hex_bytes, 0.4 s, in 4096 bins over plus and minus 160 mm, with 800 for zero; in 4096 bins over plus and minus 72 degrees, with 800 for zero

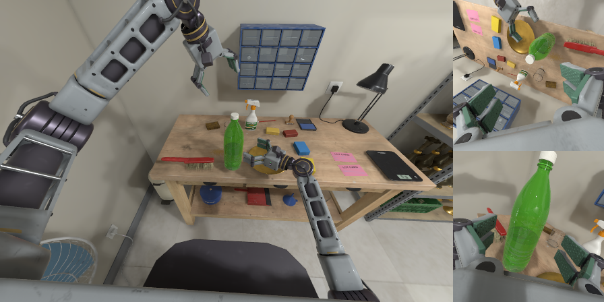R 114 489 506, -78 11 62, 62 0 78, 112. L -23 190 526, 33 87 36, -80 46 -38, 112. Camera 669, 0 71 71, 100 0 0

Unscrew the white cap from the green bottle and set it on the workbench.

74B8038F18008008000027FF7CB8A27BE820884000
